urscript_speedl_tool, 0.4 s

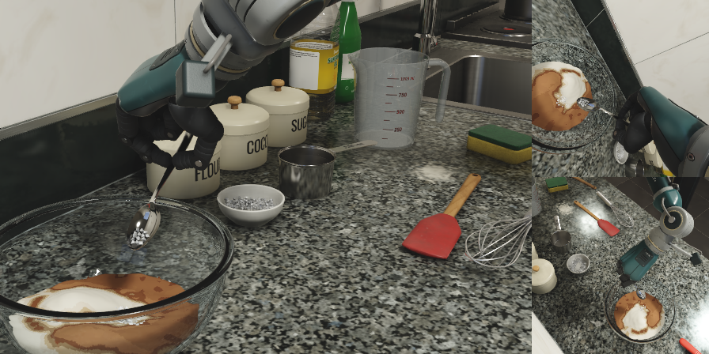R -80 245 612, 9 93 35, -94 -4 35, 0, tips 18 37 106, 19 53 108, 6 45 64, -10 43 57, -22 41 51. Camera 391, 1 38 92, 100 -2 0

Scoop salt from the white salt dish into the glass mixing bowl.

speedl(in_tool([0.018, 0.008, -0.036, 0.03, -0.68, -0.04]), a=5)
rq_move(254)
set_thumb([0.000, 0.000, 0.000])
set_index([0.000, 0.000, 0.000])
set_middle([0.000, 0.000, 0.000])
set_ring([0.000, 0.000, 0.000])
set_little([0.000, 0.000, 0.000])
